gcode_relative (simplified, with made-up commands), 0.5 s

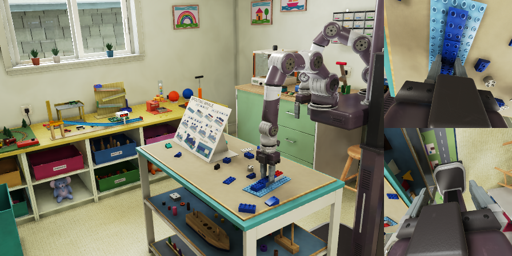R 349 -23 165, 0 0 -100, 0 -100 0, 94. L 56 530 49, 0 0 -100, 99 17 0, 31. Base. Camera -953 1495 731, 82 -48 -31, -52 -85 -5

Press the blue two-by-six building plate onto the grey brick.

T1 G91 G1 X0.1 Y0.9 Z0.0
T2 G91 G1 X0.0 Y1.1 Z13.5 A-0.2 B0.0 C0.2 S45.6
